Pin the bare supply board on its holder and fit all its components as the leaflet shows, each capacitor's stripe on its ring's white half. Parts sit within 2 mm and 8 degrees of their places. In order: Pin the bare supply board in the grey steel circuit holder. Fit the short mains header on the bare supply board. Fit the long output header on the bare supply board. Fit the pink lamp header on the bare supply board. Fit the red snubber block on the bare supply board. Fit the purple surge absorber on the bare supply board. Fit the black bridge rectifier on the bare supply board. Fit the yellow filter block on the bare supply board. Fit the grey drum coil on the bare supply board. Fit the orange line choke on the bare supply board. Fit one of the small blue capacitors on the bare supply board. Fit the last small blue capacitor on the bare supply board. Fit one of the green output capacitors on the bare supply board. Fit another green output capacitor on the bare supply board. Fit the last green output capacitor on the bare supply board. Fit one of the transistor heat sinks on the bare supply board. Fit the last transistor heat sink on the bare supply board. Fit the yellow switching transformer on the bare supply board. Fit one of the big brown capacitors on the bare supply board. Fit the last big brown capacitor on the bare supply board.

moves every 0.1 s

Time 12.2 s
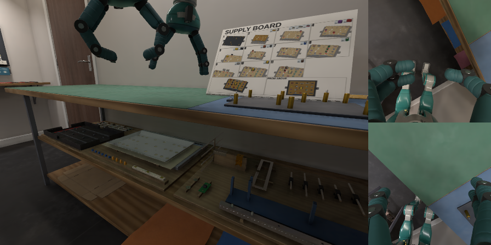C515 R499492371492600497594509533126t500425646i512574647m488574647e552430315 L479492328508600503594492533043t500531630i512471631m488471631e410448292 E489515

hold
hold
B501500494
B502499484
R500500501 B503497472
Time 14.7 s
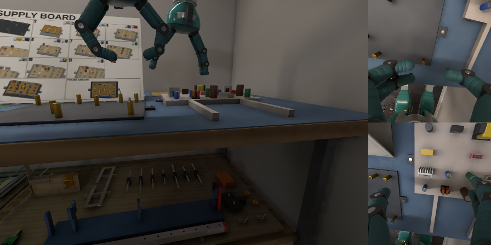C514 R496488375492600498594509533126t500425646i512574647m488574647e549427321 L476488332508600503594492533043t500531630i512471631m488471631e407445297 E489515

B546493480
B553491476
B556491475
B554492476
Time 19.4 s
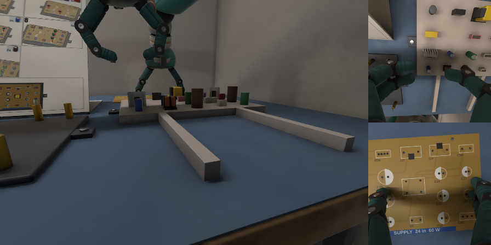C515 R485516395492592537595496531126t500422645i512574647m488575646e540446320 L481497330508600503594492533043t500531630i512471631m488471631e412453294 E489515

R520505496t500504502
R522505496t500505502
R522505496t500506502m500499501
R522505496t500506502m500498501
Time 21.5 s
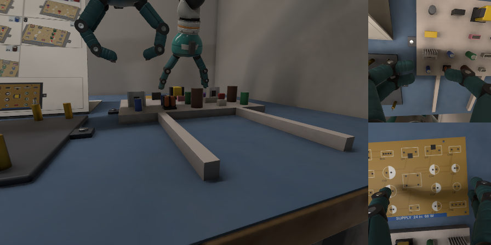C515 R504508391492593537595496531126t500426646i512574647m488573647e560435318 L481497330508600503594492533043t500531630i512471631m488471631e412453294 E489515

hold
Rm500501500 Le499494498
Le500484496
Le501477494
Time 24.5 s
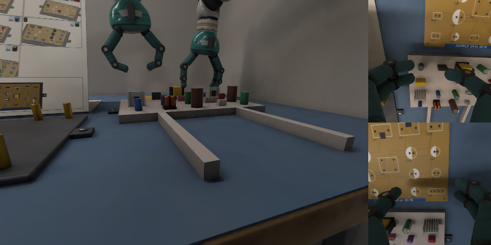C515 R518508390492599506594506533085t500445646i512547646m488547646e560443321 L475501363508600502594492533043t500531630i512471631m488471631e430445298 E489515

R514502500491500500500t500508500i500488488m500488488 L495517534
R509501499495500500500t500509499i500488486m500487486 L497518520
R503501499498500500500t500509495i500491490 L499516508
Rt500509492i500497495m500497495 L499510503
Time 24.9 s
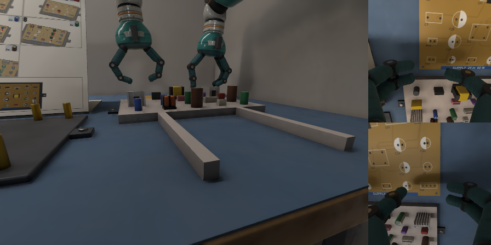C515 R522509389491600498594509533062t500454645i512533634m488532634e558447323 L474507372509600502594491533043t500531630i512471631m488471631e440453301 E489515

R500500500t500510488i500498498m500498498 L500503501
Rt500512490m500499499 L501500500
Rt500511498i500494498m500494498
Rt500499500i500499500m500499500
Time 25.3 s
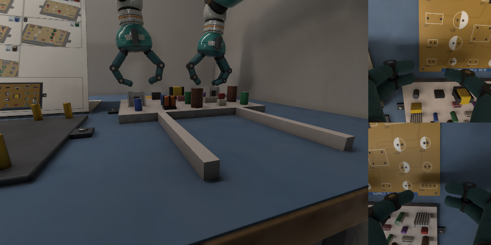C515 R522509389491600498594509533045t500468633i512530631m488530631e558447323 L474509372509600503594491533043t500531630i512471631m488471631e440454302 E489515

Rt500499496
Rt500499495m500502501
Rt500501499i500499500m500499500
Rt500506499i500494498m500494498
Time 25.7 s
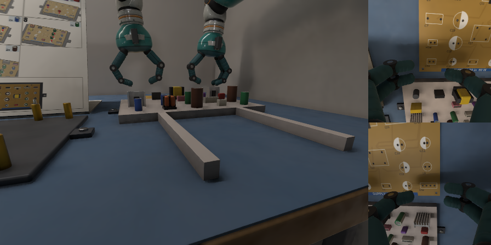C515 R522509389491600498594509533042t500469631i512528630m488528631e558447323 L474509372509600503594491533043t500531630i512471631m488471631e440454302 E489515

Rt500499500i500501500m500501500
R500502500t500500499 L500502500
R500508500 L500509500
R500514500499500499500 L501515500
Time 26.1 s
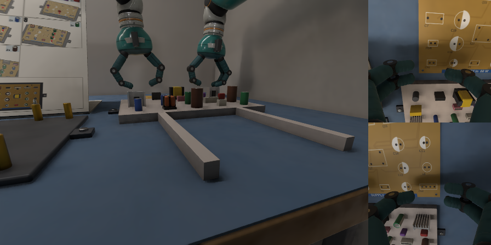C515 R522510389491600498594509533042t500469630i512529630m488529630e558448323 L474511372509600503594491533043t500531630i512471631m488471631e440454302 E489515

R499517500 L501519501
R499518500 L501520501
R500517500 L500518500500499501500
R500514499 L500514499
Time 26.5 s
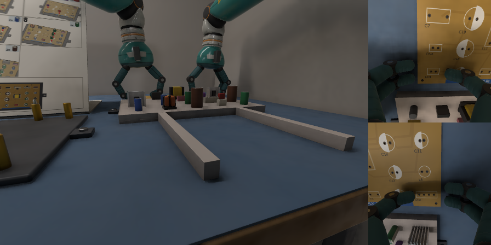C515 R522519389492600497594508533043t500470630i512529630m488529630e558452324 L474520372508600503594492533043t500531630i512471631m488471631e439458302 E489515

R500507500 L500507500500500500500
hold
hold
R497501499 L504501502
R493501498 L507501503
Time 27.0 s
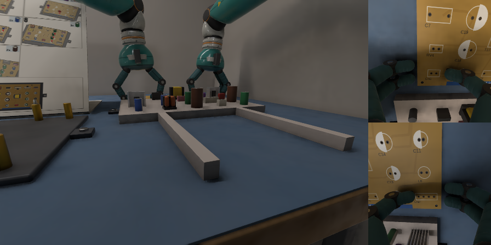C515 R522520389492600497594508533043t500470630i512529630m488529630e558452324 L475520373508600503594492533043t500531630i512471630m488471630e440459303 E489515

R491501497 L509501503i500500501
R492501497 L508501503m500500501
R491501497 L510501503
R490501497 L510501503
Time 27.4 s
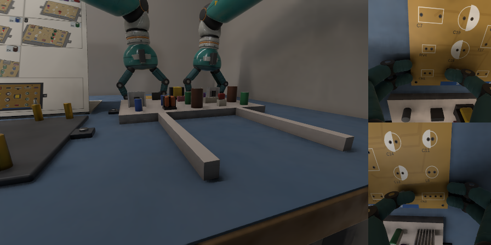C515 R519519388493600497594508532047t500470630i512534631m488534631e557452324 L477520374507600503594493534048t500531630i512466631m488466631e445460303 E489515

R491498497i500495500m500495500 L509499503i500505500m500505500
R493494498i500492499m500492499 L507494502i500508499m500508499
R494486498i500490498m500490498 L507486501i500510498m500510498
R495477498500499501500i500488497m500488497 L506477500i500512497m500512497
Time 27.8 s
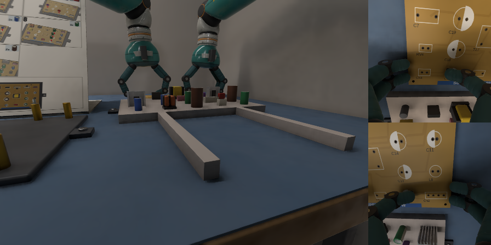C515 R518517388493600497594508532050t500470630i512537633m488537632e557450323 L478518374507600502594493534051t500531630i512463633m488463633e447459303 E489515

R494472498i500487497m500487497 L506472499i500513496m500514496
R494472498i500486496m500486496 L506471500i500514495m500514496
R493475498i500486496m500485496 L507475500i500514495m500515496
R492480497i500485495m500485495 L508480500i500514495m500516496
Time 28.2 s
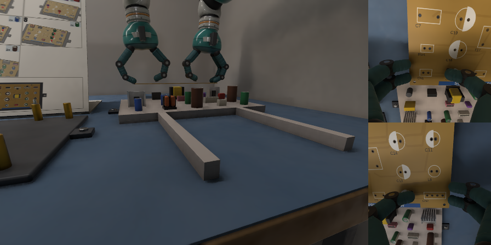C515 R519505388493600497594507533048t500470630i512535633m488535632e555446322 L477506374507600502594493534049t500531630i512465632m488465632e450454302 E489515

R492489497i500484495m500484495 L508488500i500515494m500516495
R492496497i500484494m500484494 Li500516494m500517495
Ri500483493m500483494 Li500516493m500517494
Ri500483493 Li500516493m500518494
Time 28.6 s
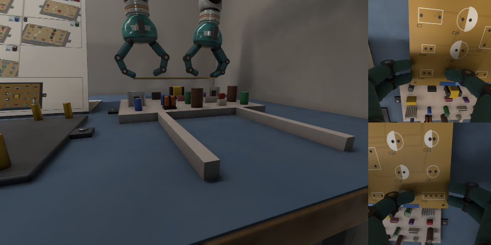C515 R519503388494600497594507532047t500469630i512534632m488533632e555446322 L477503374507600502594493534048t500531630i512467632m488466632e452454302 E489515

Ri500483493m500483494 Li500517493 B499500500
Ri500482492m500482493 Li500517493m500518494 B492503496
Li500517493m500519494 B481509490
Rm500482493 Lm500519493 B468515483
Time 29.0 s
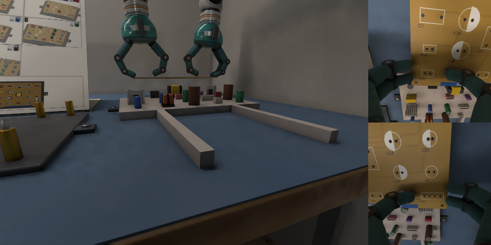C516 R517501383494600497594507532045t500469630i512532631m488532631e552443319 L474501369506600502594493534046t500531630i512468631m488468631e449451297 E489515

Ri500482493 Li500517492m500519493 B457519478
Ri500482493m500482493 Li500517492m500519493 B450523474
Li500517492m500520493 B447524472
Ri500482493m500482493 Li500517492m500520493 B448524472
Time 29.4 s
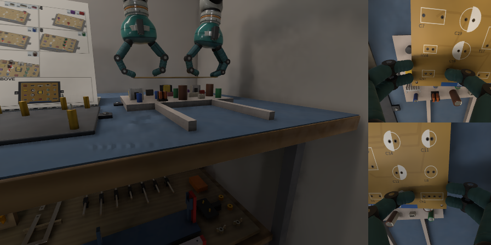C515 R517500383494600498595507531044t500469630i512531631m488531631e551443320 L473501369506600502594493533045t500531630i512469631m488468631e448451300 E489515

Rm500482493 Li500518492m500520492 B453522475
Ri500481493 B461518479
Rm500481493 Lm500520492 B472513485
Ri500481492 B486506492
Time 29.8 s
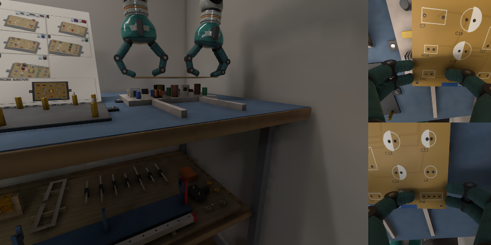C515 R514502388494600498594507533044t500469630i512531631m488531631e550445322 L470503373506600502594493535045t500531630i512470631m488469630e446454301 E489515

Lm500520492
hold
Ri500481492 Li500518492m500521492
hold
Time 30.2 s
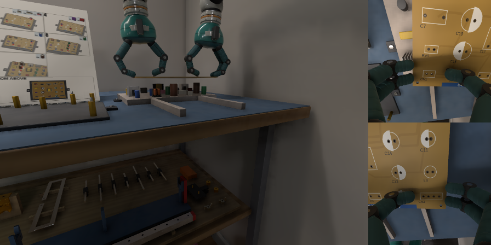C515 R514503388494600498594507533043t500469630i512530631m488530631e550445321 L470503373506600502594493535044t500531630i512470631m488470630e446453300 E489515

hold
hold
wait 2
R486498495
R486498492 L513498496m500521492
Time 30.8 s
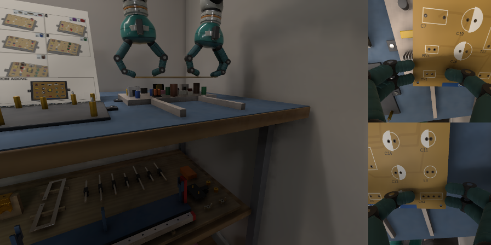C515 R514503388494600498594507533043t500469630i512530631m488530631e550445322 L470503373506600502594493535044t500531630i512471631m488470630e446453300 E489515

R485498486499497502500i500481492 L512499489501500498500
R484498479 L511498480501499498500
R483498472500496502500 L510497472501498498500
R483498466500495502500i500481492 L510497466501497498500i500516492
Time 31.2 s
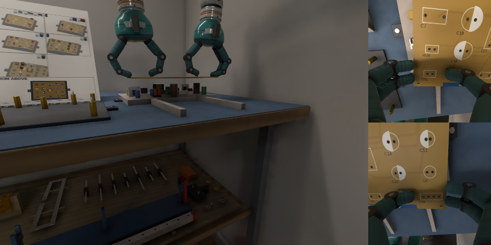C515 R513503380494600497593507536043t500469630i512530631m488530631e557440320 L469503363506600503592493537043t500531630i512471630m488471630e428448298 E489515

R482497460499495502500 L510497460500497498500m500520492
R480497456499494502500 L508497457500497498500
R477497456499494502500 L504497458501496498500
R471497458499495502500m500481493e503484491 L498497460501497498500
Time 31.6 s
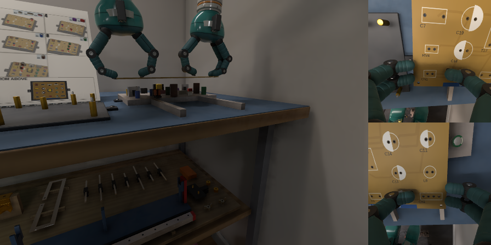C515 R509503364494600497591507542043t500469630i512530631m488530631e567433316 L467504344506600503590493543043t500531630i512471630m488471630e411443292 E489515

R463497461e490485494 L489496465500498498500
R457498464499497502500 L481496471500498498500i500516492
R454498467m500481492 L478496475
R453497468499498502500 L477497476501499498500m500519492e470496476
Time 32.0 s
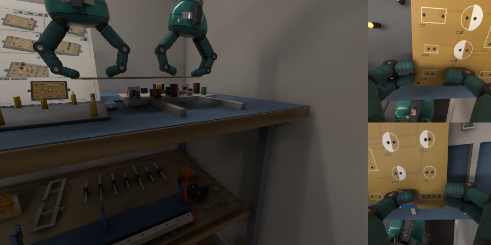C515 R496503351494600496590507544043t500469630i512530631m488530631e562428314 L454504330506600503589493545043t500531630i512471630m488471630e395441282 E489515

R452497468500498502500 L476496476e472495474
R452497468500498502500 L476496477e474497474
R452497467499498502500 L476496477501499498500
R452497467 L476497477
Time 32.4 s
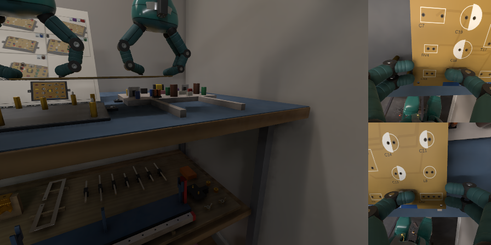C515 R483502342495600496589506546043t500469630i512530631m488530631e552426313 L441504320506600503588493547044t500531630i512470630m488470630e381441268 E489515

R453498467499498503500 L475497477
R453497467e466495492 L475496478501500499500
R453497468500498502500 L476496478501499499500
R453497468 L476496478501499499500
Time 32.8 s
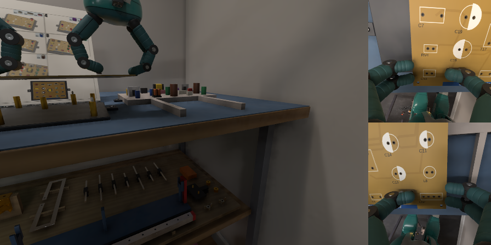C515 R465502329495600497588506548043t500469630i512530631m488530631e539424311 L425503306506600503587493549044t500531630i512470630m488470631e370443252 E489515

R455499468499498502500m500480492 L477498480m500520492
R460501471 L482501483501500499500
R469506478499499503500i500481491 L491506490
R478508484 L499508497
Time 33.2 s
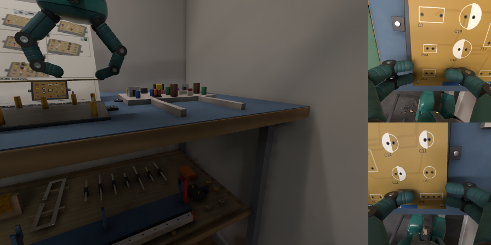C515 R455505322495600496587506549043t500469630i512530631m488530631e529426308 L415506298506600503586493550045t500531630i512469630m488470631e365445238 E489515

R485505489m500480491
L508500505
L509498505i500518492
Ri500480491
R489499492 Lm500521491
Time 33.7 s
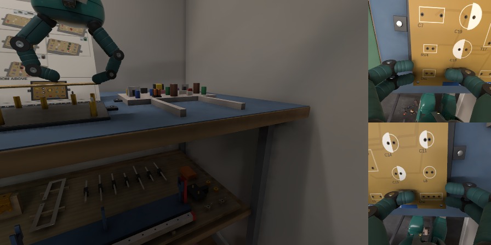C515 R454506321494600496587507549043t500469630i512530631m488530631e528427308 L414507298506600503586493550044t500531630i512469630m488470631e364446237 E489515

R490502492500501503500 L508500507
R491504493500502504500 L506502508502503500500
R490505494499502504500m500480491 L506503508502504501500i500519492
R490505494499502503500 L506502508
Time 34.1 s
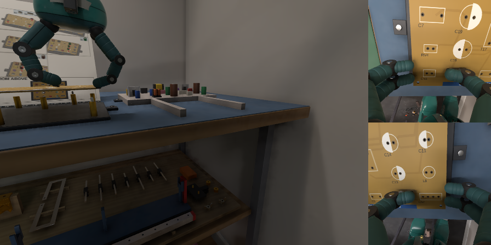C515 R455508321492600497588508547043t500469630i512529630m488529630e529427309 L413508299505600503588494547044t500531630i512470630m488470631e364446238 E489515

R490502493 L507501507
Ri500482492
hold
Rm500481492
R490498493
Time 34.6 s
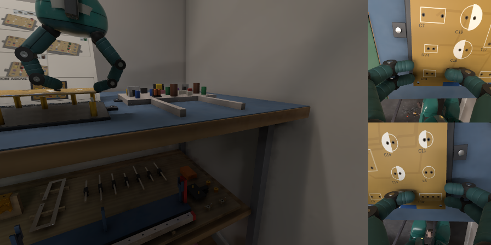C515 R455509321492600497588509546042t500469630i512529630m488529630e529427309 L413509299504600503588495547044t500531630i512470630m488470631e365447238 E489515

R490501494 L508500504
R491504495e494499497 L508503504
R491505495e495499497 L508506505m500520491
R490505494i500483493m500482493 L508505505
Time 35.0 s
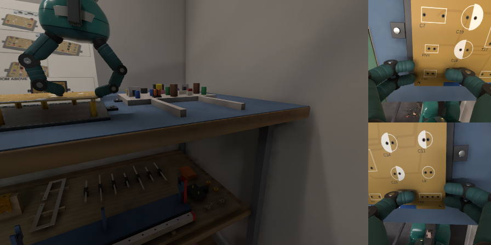C515 R455511322492600497588509546042t500469630i512528630m488529630e529427309 L413511299505600503588494547043t500531630i512471630m488471630e364447238 E489515

L508502504
Ri500484493
R490498493 L509499504501501499500i500517493
hold
R491498494 L508498504i500516493m500518492
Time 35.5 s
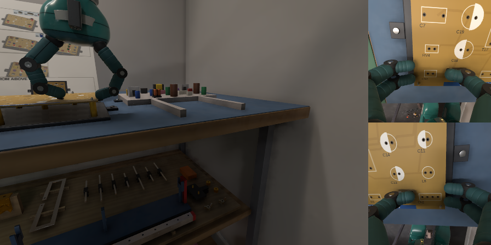C515 R455512322492600497588509546042t500469630i512528630m488529630e528428309 L413512299504600503588495547043t500531630i512471630m488471630e364447238 E489515

R494498496i500485494m500483494 L506498501
R498498498 L503499498
R502498500m500485494 L499499496
R505497501i500489495 L496497495i500512495m500514493
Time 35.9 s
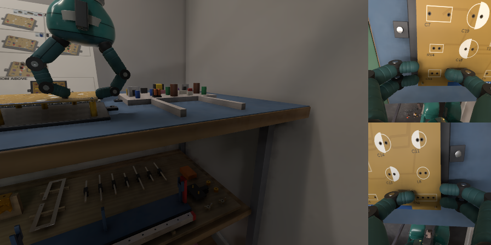C515 R457512323491599496588510546034t500470630i512520627m488520628e531428310 L411512298505600504588493546033t500531630i512482626m488479628e364447236 E489515

R507491503i500493497m500491496 L494491495i500506497m500510494
R509484505i500503501m500496498 L491484494i500490505m500494503
R510474507i500512505m500511505 L490475492i500486506m500486507
R510469508501500499500i500513505m500514505 L493469486i500488505m500485507
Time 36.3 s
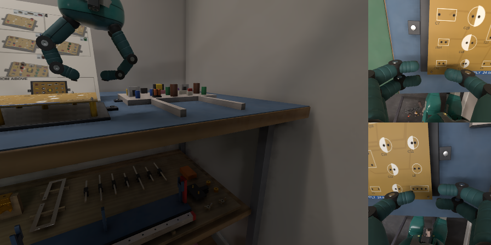C515 R461503325490599496588510546034t500470630i512522628m488519628e535425310 L408503295505600505588493546037t500531630i512475629m488478628e363447230 E489515

R510474514501500498500m500513504e510499502 L497472473499500501500i500493502
R511483519501500497500 L500479460498500502500m500495501
R512490522501500496500i500502501m500504501 L502484454498500502500
R511491522501500496500 L502487452498500502500
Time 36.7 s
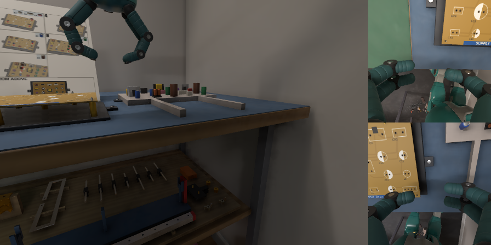C515 R465496333495600498588506546042t500469630i512529631m488529630e538425310 L408494277503600503588496546043t500531630i512471630m488471631e362448217 E489515

R511492521501500496500i500501500 L502488452497500502500e500512470
R510493519501500497500 L503489457497500502500e501511474
R506496512501500498500 L502493473
R502498506 L501498487
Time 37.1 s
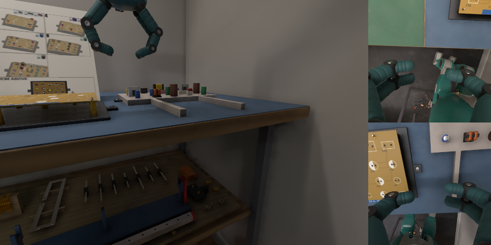C515 R469493340499600499589502546043t500469630i512529631m488530630e538426311 L409490262500600501589499546043t500531630i512471630m488471631e363452206 E489515

R501499503500500499500 L500499493
R501500503500500499500 L500499493e504493489
R501499503 L500498493e508484483
R502499503 L501498493499500500500e511479483
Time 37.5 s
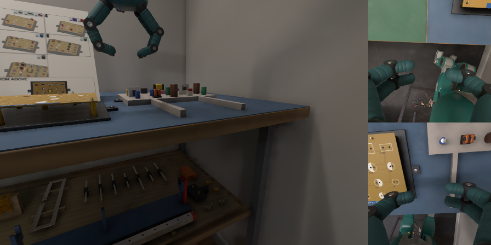C515 R470493341500600499589501546043t500469630i512529630m488530630e538426311 L409490259501600500589499546043t500531630i512471630m488471631e365449200 E489515

L501498496499500501500e508484490
Le503494497
hold
hold
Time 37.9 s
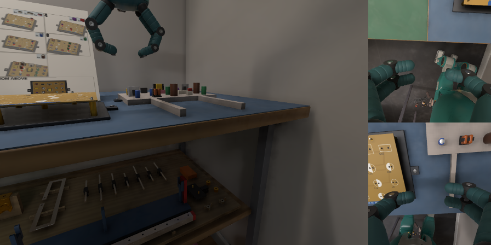C515 R470493342499600499589501546043t500469630i512529630m488530630e538426311 L409489258500600500589500546043t500531630i512471630m488471631e367445198 E489515

hold
Rt500496505i500505505m500504505
Rt500487511i500517513m500517513
Rt500467516i500533516m500533516
Rt500461511i500536511m500537511
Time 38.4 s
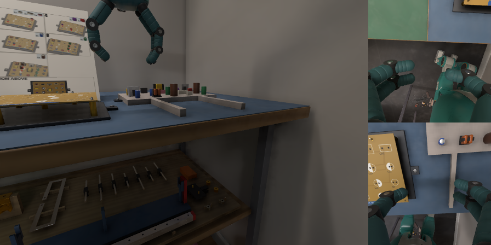C515 R470493342499600499589501546089t500448645i512554646m488554646e538426311 L409489258500600500589500546043t500531630i512471630m488471631e367445198 E489515

Ri500523504m500523504
Rt500485499i500511500m500511500
Ri500506499m500505499
hold
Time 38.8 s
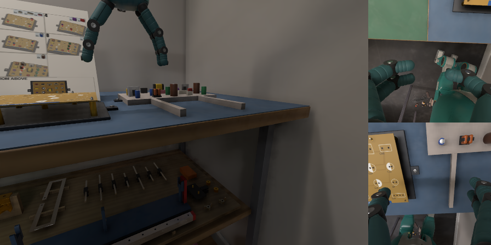C515 R470493342499600499589501546126t500425646i512573647m488572647e538426311 L409489258500600500589500546043t500531630i512471630m488471631e367445198 E489515

R500499500
R500495500501500499500e502502503 L500496500e504490495
R500487500e504503507 L500488499e508476490
R501479500e506501508 L500480499501500500500e509468489
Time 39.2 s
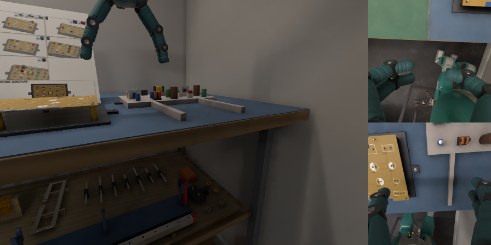C515 R470490341500600500588500547126t500425646i512574646m488573646e539429312 L409487258500600500589500546043t500531630i512471630m488471631e369442196 E489515

R501474500e504497506 L501475500e509465491
R500474501e502494504 L500475500e508467493
R500477500500500500500e501492502 L500477500e506470495
R500480500e501491501 L500479500e505472496
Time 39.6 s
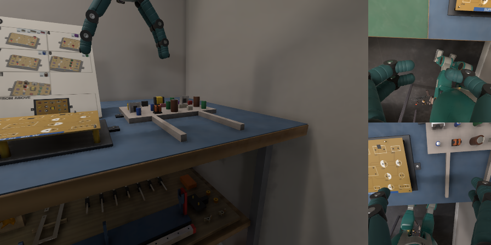C515 R473485342500600500589500546126t500425646i512574646m488573646e542432314 L411482259500600501589500546043t500531630i512471630m488471631e374434194 E489515

R500482500e500493501 L500481500e505472497
R500486500e499494502 L500484500e504472497
R500493501e499499502 L500491501499500500500e504475498
R500500501499500500500e500505503 Le504485500
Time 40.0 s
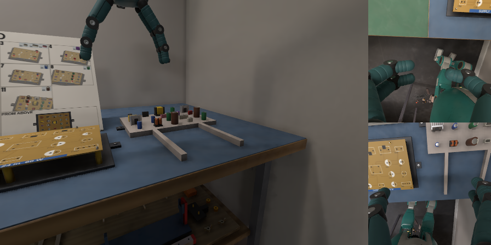C515 R473488339500600500589500546126t500425646i512574646m488573646e543438313 L412485256500600500589500546043t500531630i512471630m488471631e377430190 E489515

R500503500 L500501500
hold
hold
hold
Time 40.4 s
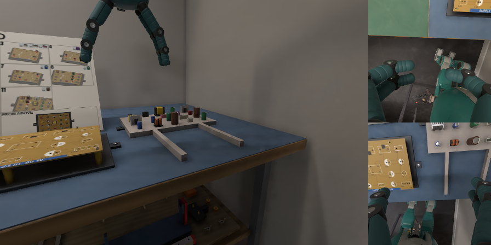C515 R473489339500600499589500546126t500425646i512574646m488573646e543440313 L412486256500600500589500546043t500531630i512471630m488471631e377429190 E489515

B501501502
B505506508
B510513516
B514520525
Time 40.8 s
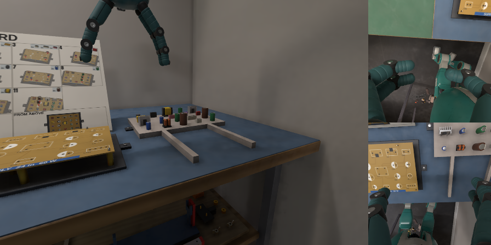C515 R468493335500600499588501547126t500425646i512574646m488573646e537444309 L408489251499600500588500547043t500531630i512471630m488471631e373433185 E489515

B517526532
B520530538
L499500500 B522532541
B523533542
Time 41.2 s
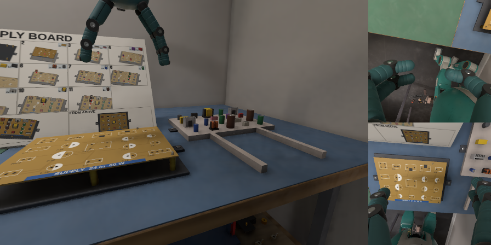C515 R468493338500600499588500547126t500425646i512574646m488573646e542443311 L408489254500600500588500547043t500531630i512471630m488471631e375432189 E489515

B523533541
B521531539
B518527534
B514521527
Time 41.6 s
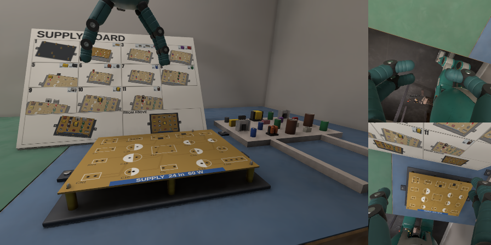C515 R471487334500600499589500546126t500425646i512574646m488573646e541437307 L410483250500600500589500546043t500531630i512471630m488471631e375426184 E489515

B510514519
B506507510
hold
hold
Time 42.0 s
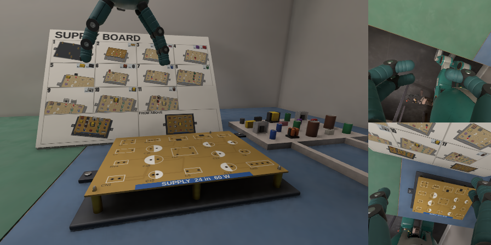C515 R473488334500600499589500546126t500425646i512574646m488573646e543438308 L412484251500600500589500546043t500531630i512471630m488471631e377427184 E489515

hold
hold
hold
hold
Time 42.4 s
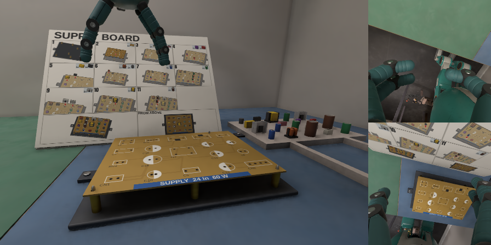C515 R473487334500600499589500546126t500425646i512574646m488573646e543438308 L412484251500600500589500546043t500531630i512471630m488471631e377427185 E489515

hold
R508498500500498500500t500504500i500495500m500495500
R518498501500496500500t500512500i500487500m500487500
R533503503500494500500t500512500i500487500
